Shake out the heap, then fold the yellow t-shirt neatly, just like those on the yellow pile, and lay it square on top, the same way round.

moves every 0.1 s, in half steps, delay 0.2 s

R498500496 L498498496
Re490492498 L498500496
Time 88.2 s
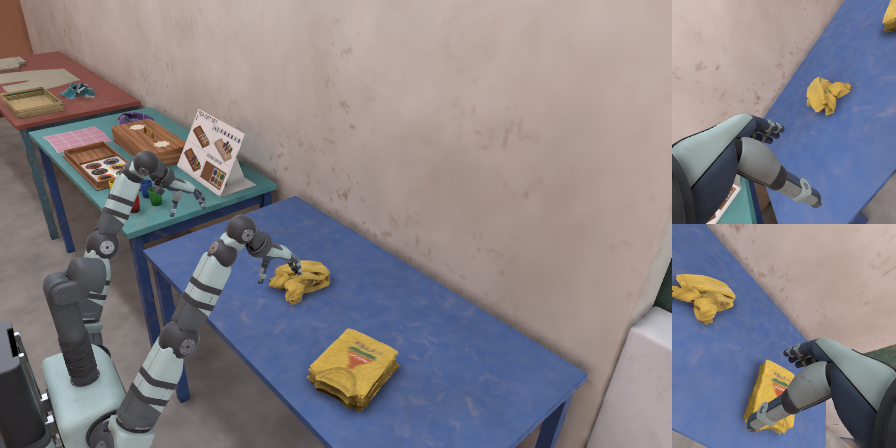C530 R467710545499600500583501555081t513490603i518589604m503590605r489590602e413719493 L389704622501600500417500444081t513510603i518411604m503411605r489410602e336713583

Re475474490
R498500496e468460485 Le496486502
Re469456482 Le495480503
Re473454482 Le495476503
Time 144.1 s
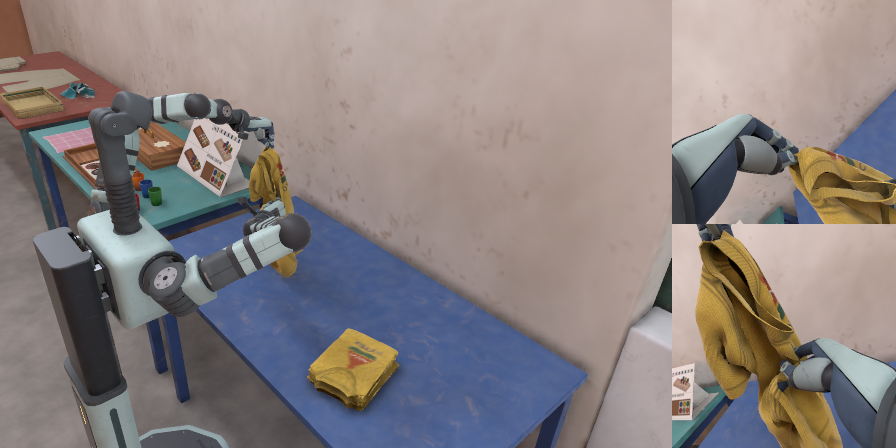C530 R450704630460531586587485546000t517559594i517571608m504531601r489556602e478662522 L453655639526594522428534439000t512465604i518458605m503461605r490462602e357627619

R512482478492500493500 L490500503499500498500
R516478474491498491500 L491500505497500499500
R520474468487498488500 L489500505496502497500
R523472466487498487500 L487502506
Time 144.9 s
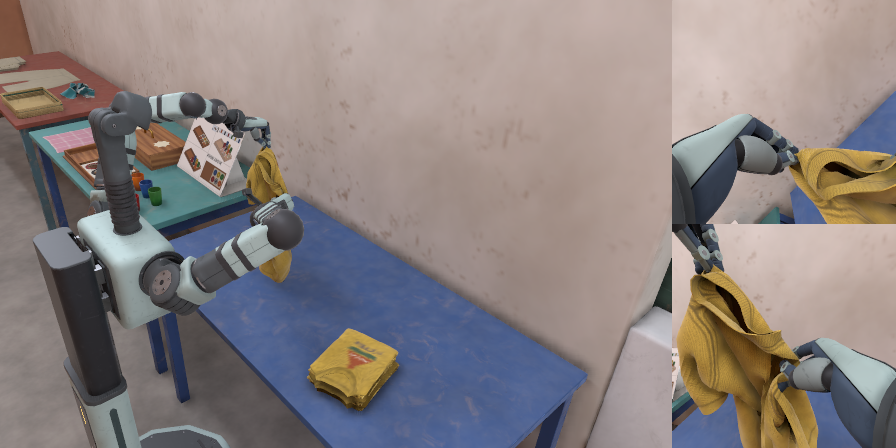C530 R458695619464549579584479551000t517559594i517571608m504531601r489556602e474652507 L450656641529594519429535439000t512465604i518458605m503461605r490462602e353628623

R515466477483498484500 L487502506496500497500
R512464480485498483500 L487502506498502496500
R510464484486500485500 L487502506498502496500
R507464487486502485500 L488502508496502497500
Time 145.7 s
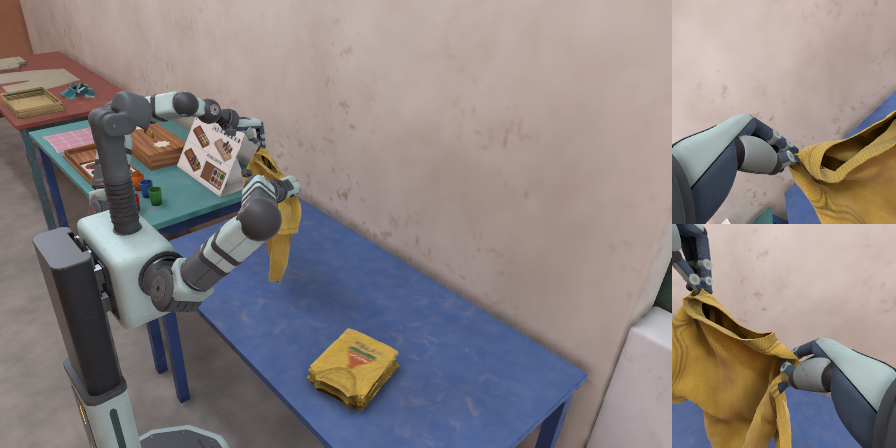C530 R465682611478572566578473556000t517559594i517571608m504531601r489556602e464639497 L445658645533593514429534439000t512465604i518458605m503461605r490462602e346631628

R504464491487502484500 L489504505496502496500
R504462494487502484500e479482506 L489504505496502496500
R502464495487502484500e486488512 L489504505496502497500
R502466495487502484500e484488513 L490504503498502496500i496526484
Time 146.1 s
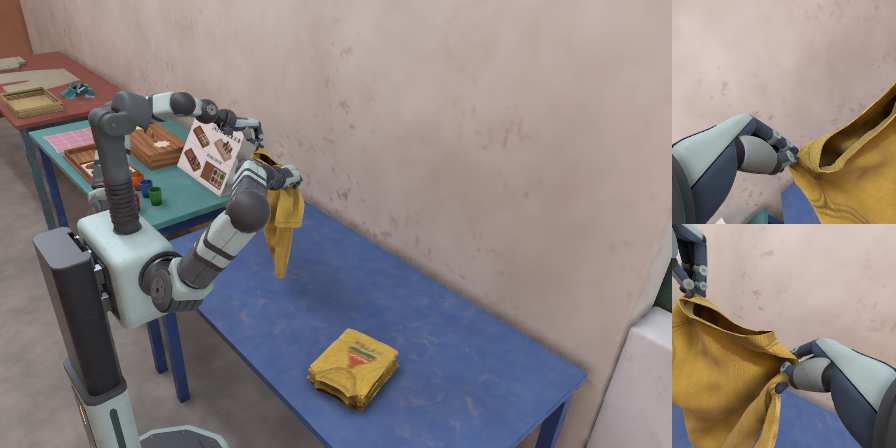C530 R467674608488581558575469558000t517559594i517571608m504531601r489556602e458634497 L444659646536593510429534439000t512465604i518458605m503461605r490462602e344633631

R502468495488502486500e483486515 L492502502498502496500
R500472496490502489500e487490513 L494500501496502497500
R499478498493502490500e492494515 L494502501
R499484498494502492500e496496513
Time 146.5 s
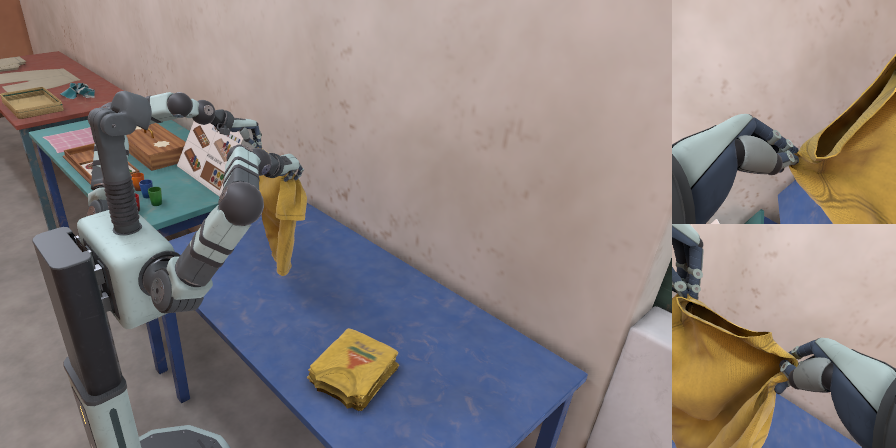C530 R468667608497586550573467560000t517559594i517571608m504531601r489556602e454631499 L442660647538592508429535439000t512465604i518458605m503461605r490462602e341635633

R499490498 L496500500499500498500
R499492498498500496500 L497500499
hold
hold
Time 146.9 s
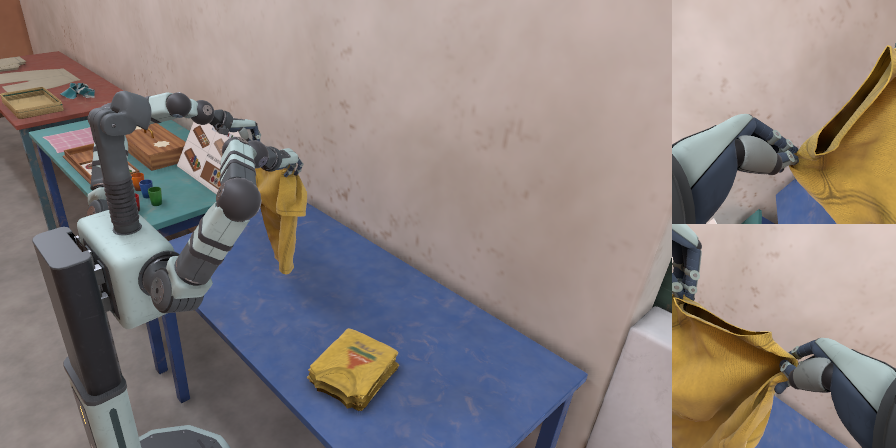C530 R468665608502588547572466561000t517559594i517571608m504531601r489556602e453630501 L442660648539592506429534439000t512465604i518458605m503461605r490462602e340636634

hold
hold
hold
R500500496 L498498496
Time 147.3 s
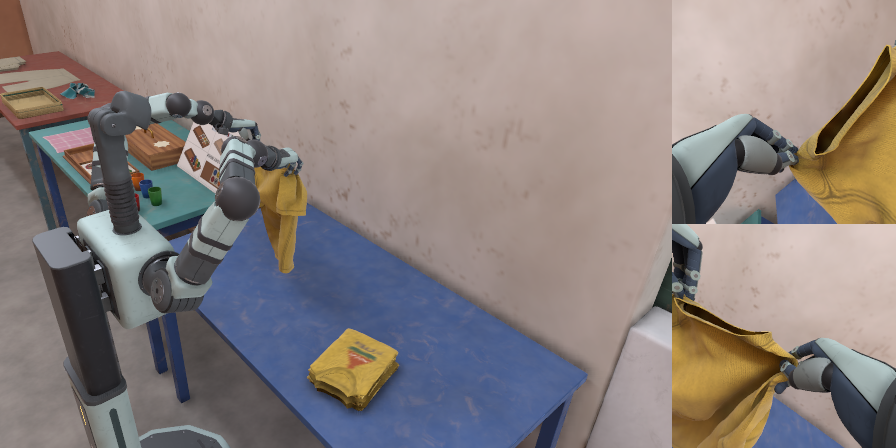C530 R468664608503588547571466561000t517559594i517571608m504531601r489556602e452630501 L442661648539592506429534439000t512465604i518458605m503461605r490462602e339636635

hold
hold
hold
hold
hold
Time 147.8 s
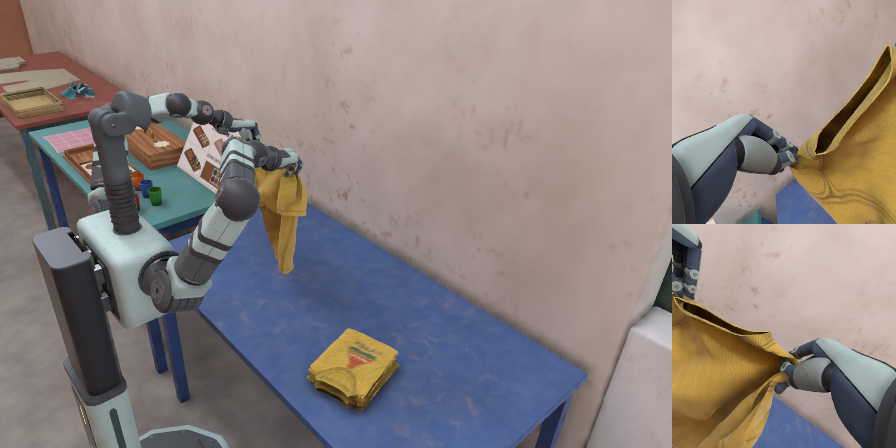C530 R468664607502588547571466561000t517559594i517571608m504531601r489556602e452630501 L442660647539592506429534439000t512465604i518458605m503461605r490462602e339636634

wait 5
R527464522 L530466523
R553434543 L554436545
R544452534 L542452535
R510492506 L510494506e515504504
R459542467e534522478 L461542463e472532539
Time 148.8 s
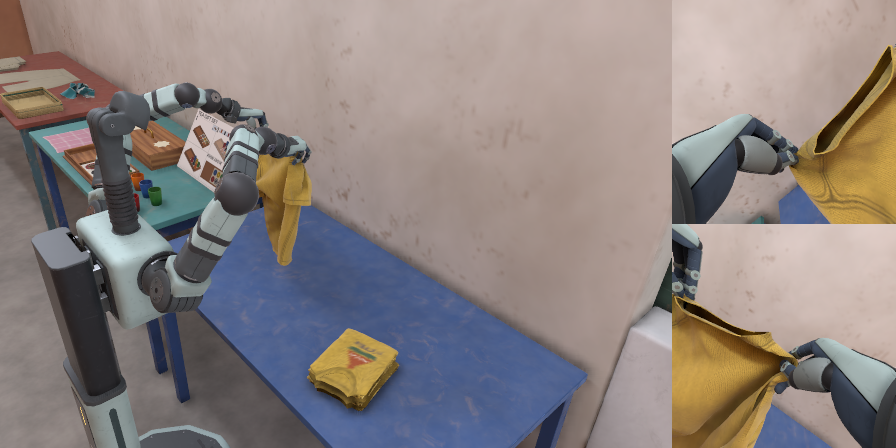C530 R475656613502588547571466561000t517559594i517571608m504531601r489556602e452629506 L449652653539592506429534439000t512465604i518458605m503461605r490462602e346634632

R420582435e562546464 L421580432e438544551
R416594426e561548469 L411590426e434538538
R449560452e531528486 L445558454
R489514488e510510502 L488514490
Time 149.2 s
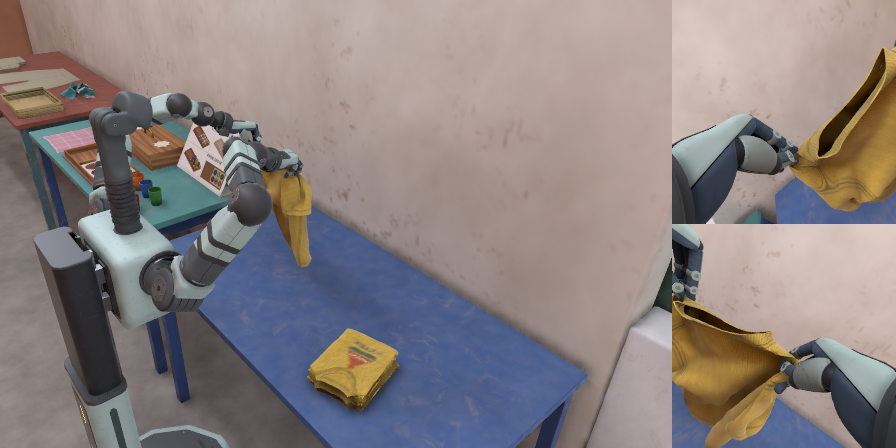C530 R466668605503588547571465561000t517559594i517571608m504531601r489556602e458634502 L439664645539592507429535439000t512465604i518458605m503461605r490462602e341639638

R536460531 L539460532
R572416562499500503500 L575418561
R581402567e466472548 L581404567e574454451
R551434539e466474531 L549436540e546466459
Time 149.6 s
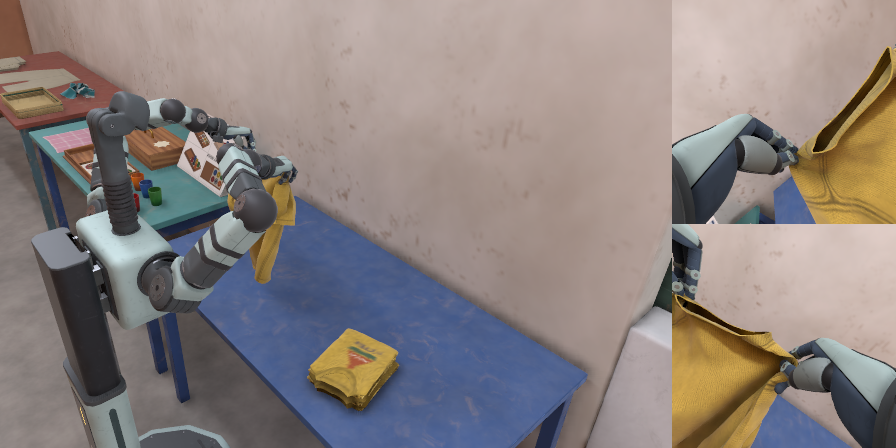C530 R467666606502588547571466561000t517559594i517571608m504531601r489556602e462637502 L440663646539592506429534439000t512465604i518458605m503461605r490462602e338641639

R505478502e490492507 L504476504e510490488
R455538464e530524480 L457536463e470526533
R423582436e545536464 L423582436e439542549
R420596431e530526462 L417596432e434540538
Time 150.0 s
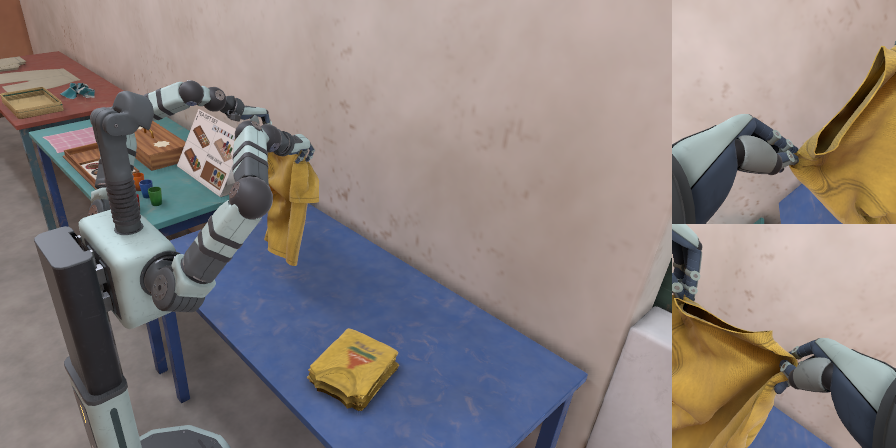C530 R474658613502588547572467561000t517559594i517571608m504531601r489556602e457633508 L448653653539592506429534439000t512465604i518458605m503461605r490462602e348634632

R450562454 L446560455
R485518483 L483518484
R511478508 L512480505
R522458518 L523460515
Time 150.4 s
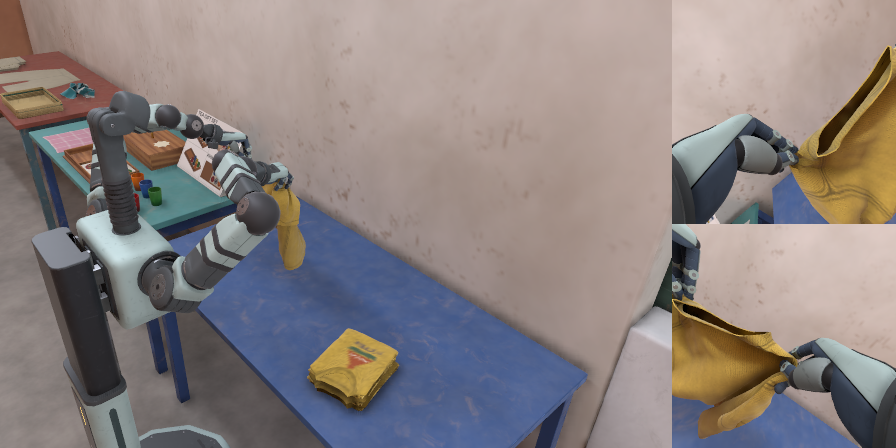C530 R461673601502588547571465561000t517559594i517571608m504531601r489556602e463638501 L435669642540592507429535439000t512465604i518458605m503461605r490462602e336642640

R514466511 L515466512
hold
hold
L496496496
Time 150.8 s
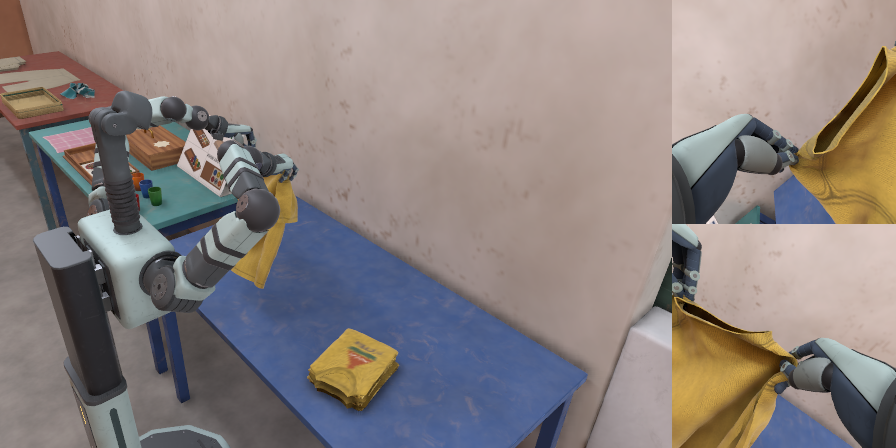C530 R465667604502588547572466561000t517559594i517571608m504531601r489556602e462637502 L438663644539592506429534439000t512465604i518458605m503461605r490462602e338640638

hold
hold
hold
hold
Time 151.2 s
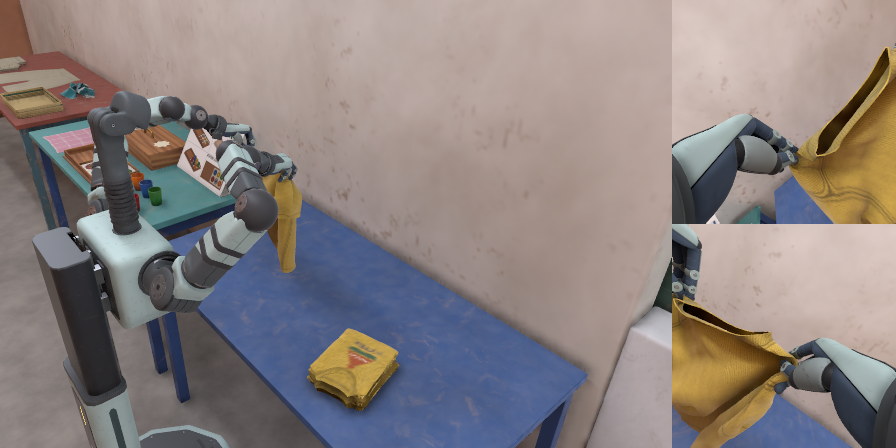C530 R464667604502588547571466561000t517559594i517571608m504531601r489556602e462637502 L438663644539592506429534439000t512465604i518458605m503461605r490462602e338639638

hold
hold
hold
hold
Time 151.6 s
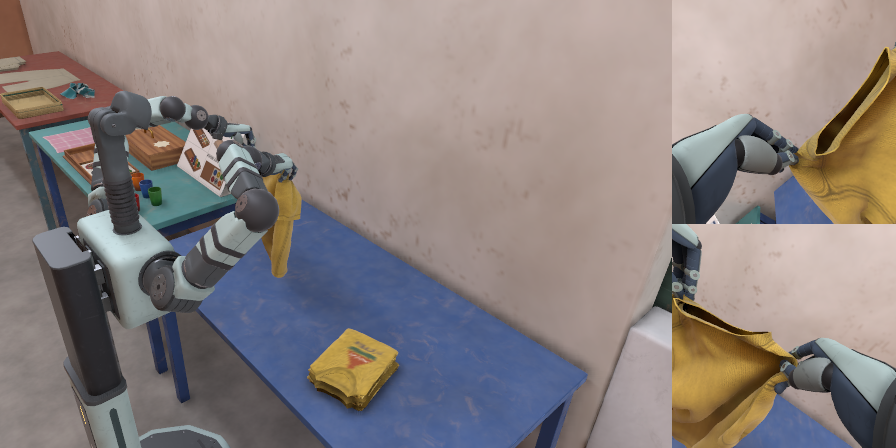C530 R464667604502588547571466561000t517559594i517571608m504531601r489556602e462637502 L438663644539592506429534439000t512465604i518458605m503461605r490462602e338639638

hold
hold
hold
hold
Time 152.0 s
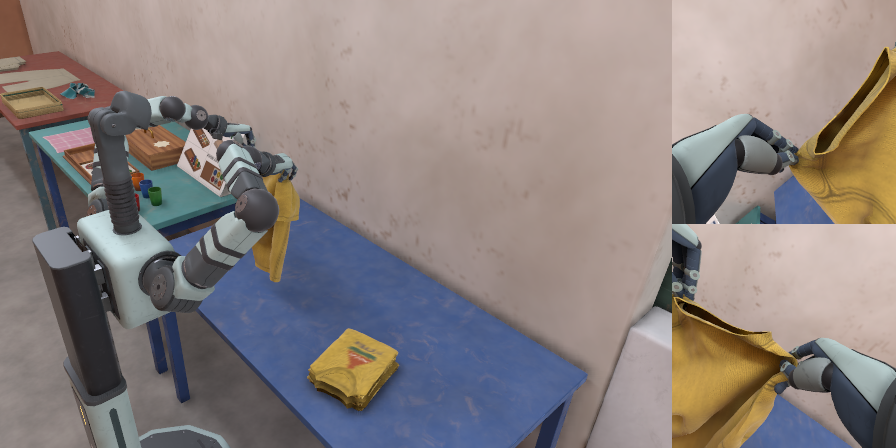C530 R464667604502588547571466561000t517559594i517571608m504531601r489556602e462637502 L438663644539592506429534439000t512465604i518458605m503461605r490462602e338639638

hold
hold
hold
hold
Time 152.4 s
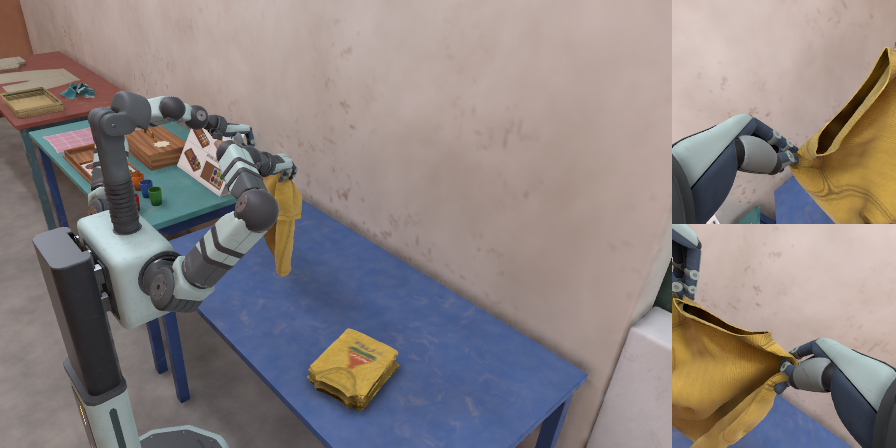C530 R464667604502588547571466561000t517559594i517571608m504531601r489556602e462637502 L438663644539592506429534439000t512465604i518458605m503461605r490462602e338639638

hold
hold
hold
hold
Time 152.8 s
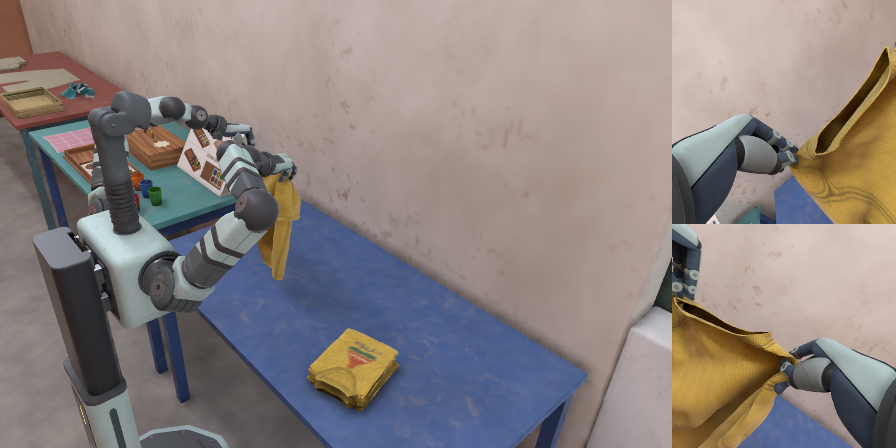C530 R464667604502588547571466561000t517559594i517571608m504531601r489556602e462637502 L438663644539592506429534439000t512465604i518458605m503461605r490462602e338639638

hold
hold
hold
hold
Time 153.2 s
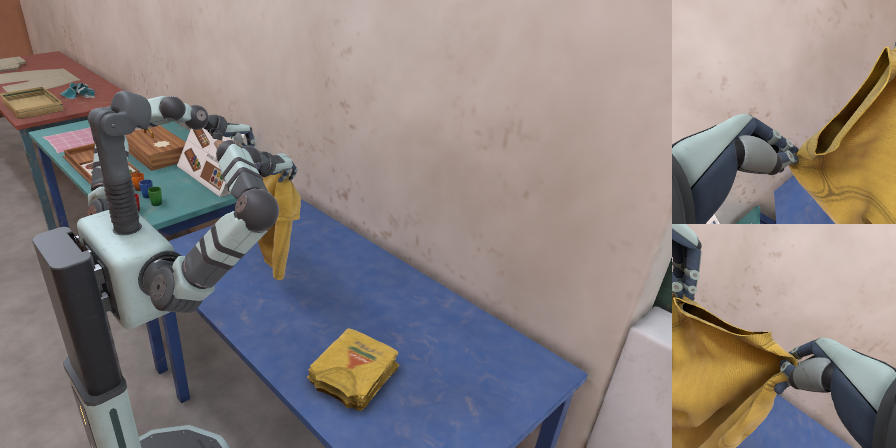C530 R464667604502588547571466561000t517559594i517571608m504531601r489556602e462637502 L438663644539592506429534439000t512465604i518458605m503461605r490462602e338639638

hold
hold
hold
hold
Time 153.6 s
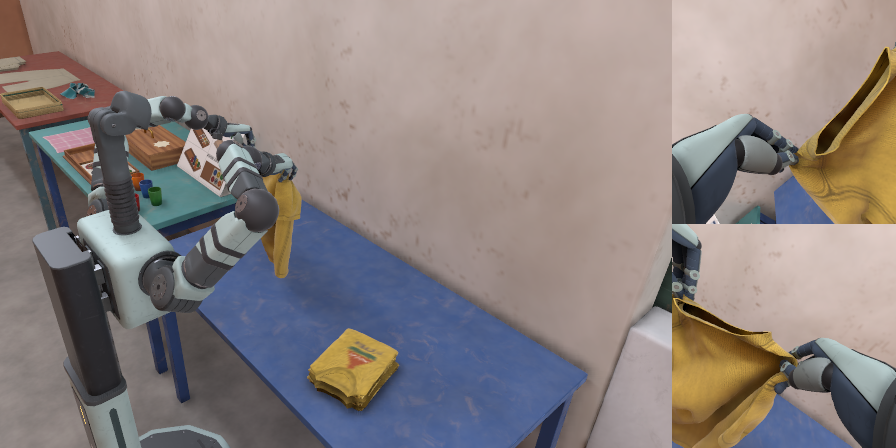C530 R464667604502588547571466561000t517559594i517571608m504531601r489556602e462637502 L438663644539592506429534439000t512465604i518458605m503461605r490462602e338639638

hold
hold
hold
hold
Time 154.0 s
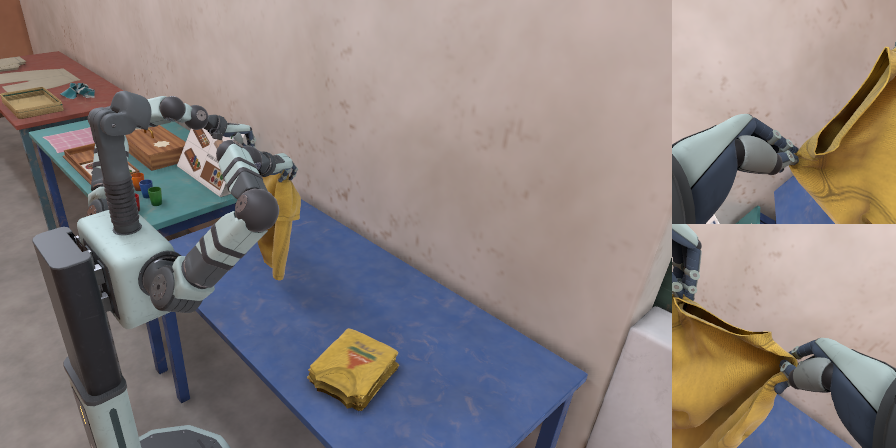C530 R464667604502588547571466561000t517559594i517571608m504531601r489556602e462637502 L438663644539592506429534439000t512465604i518458605m503461605r490462602e338639638

hold
hold
hold
hold
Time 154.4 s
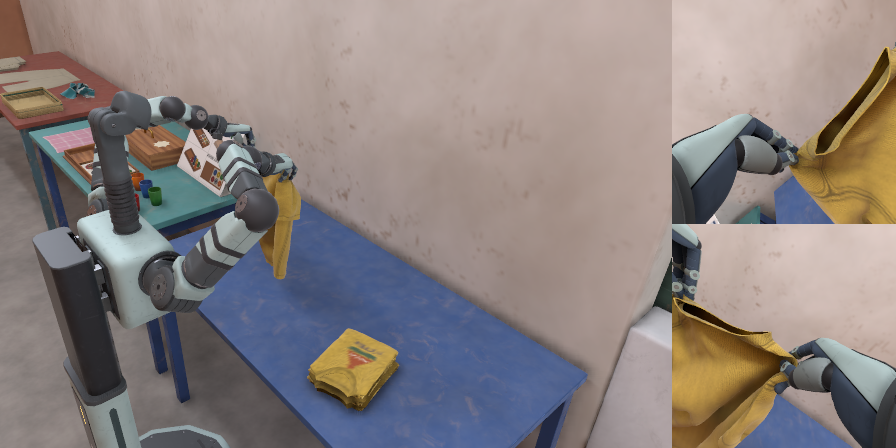C530 R464667604502588547571466561000t517559594i517571608m504531601r489556602e462637502 L438663644539592506429534439000t512465604i518458605m503461605r490462602e338639638

hold
hold
hold
hold
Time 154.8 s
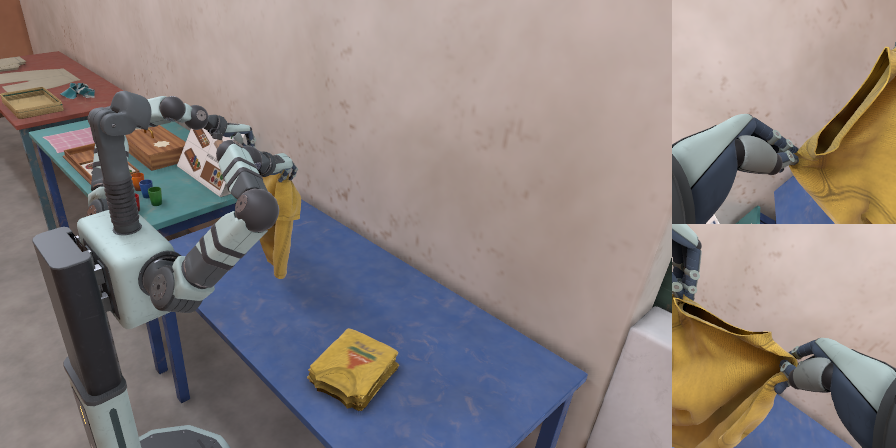C530 R464667604502588547571466561000t517559594i517571608m504531601r489556602e462637502 L438663644539592506429534439000t512465604i518458605m503461605r490462602e338639638

hold
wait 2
R498498496 L498500496
R495498494498500501500 L495500494498500501500
R493498490 L491498491
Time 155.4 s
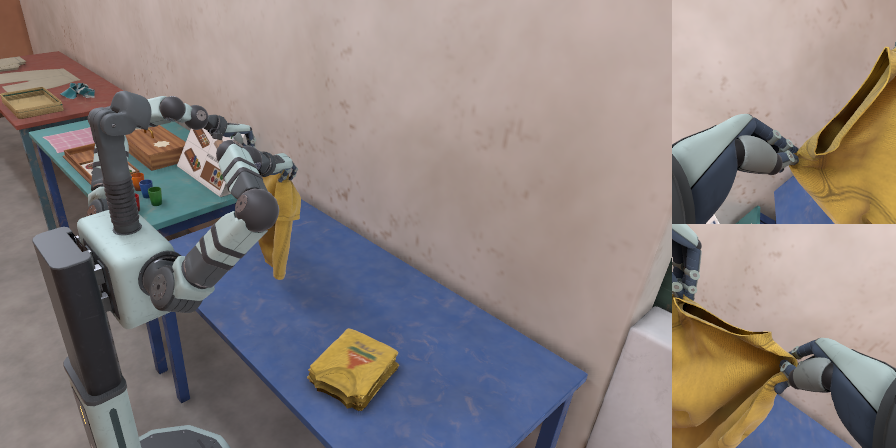C530 R464667604502588547571466561000t517559594i517571608m504531601r489556602e462637502 L438663644539592506429534439000t512465604i518458605m503461605r490462602e338639638

R489498488497500504500 L488498486497500504500
R484500481496500504500 L484498481496500504500
R482500478496500504500 L480498479496500504500
R478500475495500507500 L477500476494500505500
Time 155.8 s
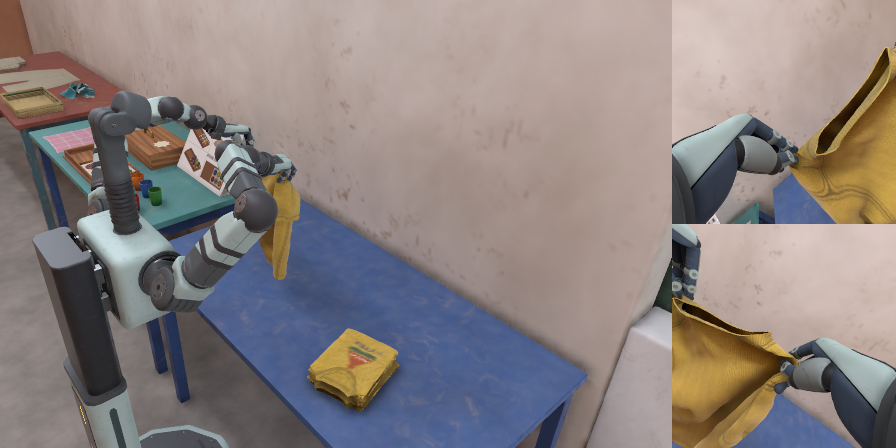C530 R463667603501589545572468562000t517559594i517571608m504531601r489556602e461636501 L437663643538593505428532438000t512465604i518458605m503461605r490462602e338639637

R475502472493500508500 L475502472492500506500
R473504469491500509500 L473502469493500508500
R472506467490500512500 L469504464491500509500
R468510463490500512500 L465506462489500510500
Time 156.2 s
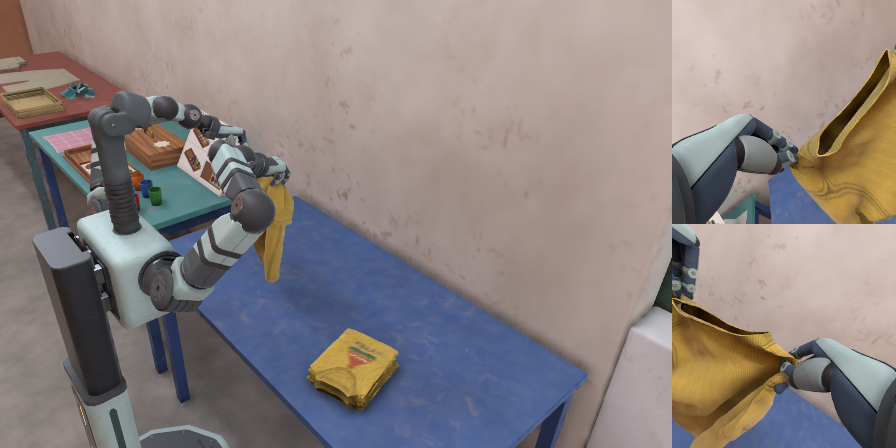C530 R459667598496591542573474563000t517559594i517571608m504531601r489556602e460636499 L432664638534594500427526437000t512465604i518458605m503461605r490462602e335638636

R464512460488500513500t501513489e501502488 L462506461488500511500
R460514460488498515500 L459510458486500512500
R457516459486498516500 L455512455484502513500
R452520453486500516500 L450516454485500514500
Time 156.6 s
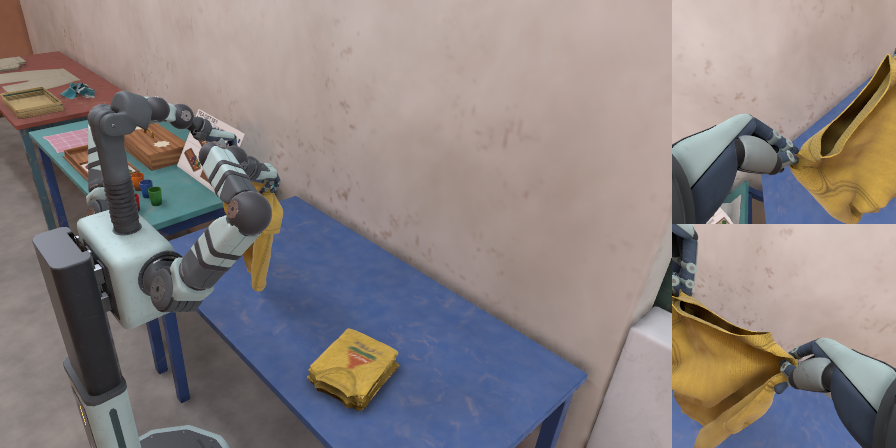C530 R452670590488593535575485564000t517559594i517571608m504531601r489556602e459635495 L425665630527596493426516435000t512465604i518458605m503461605r490462602e333637634

R445528449484500517500 L443520450484500517500e475498490
R441534449483500520500 L440530447483500520500
R445540454483500520500 L441538449483500520500
R463544467486500516500 L453544461483500520500
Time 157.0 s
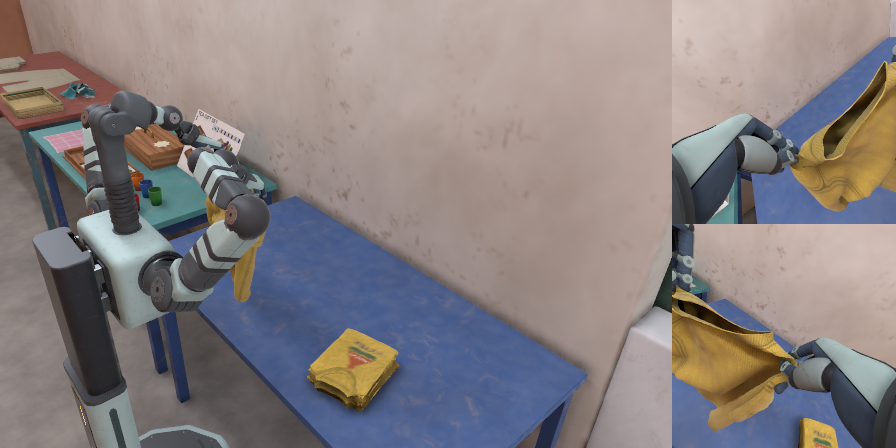C530 R441675580476594525576502565000t517558594i517571608m504531601r489556602e458635492 L414669620517597482424501435000t512465604i518458605m503460605r490462602e328637633

R480550483487500513500 L471550474485500519500
R500560500491498509500 L492560493490500512500
R515568512e532526524 L511566508
R523570520 L521570519i495527484
